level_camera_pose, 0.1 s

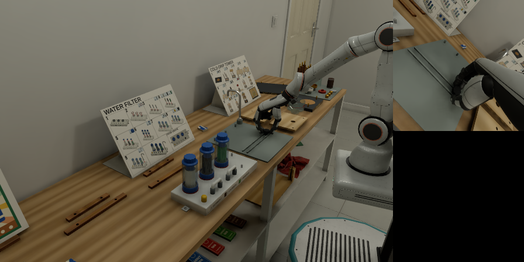R 354 699 1431, 0 100 0, -93 0 38, 29, tips 21 42 177, 34 91 178, 8 92 178, -14 57 94, -30 55 85. Base. Camera 1517, 0 44 90, 100 0 0
R588675608500600500407500538029t500500500i500500500m500500500r500500500l500500500 B500500500

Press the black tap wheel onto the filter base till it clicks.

R588675608500600500407500538021t500503500i500495500m501495500r500500499l500501499
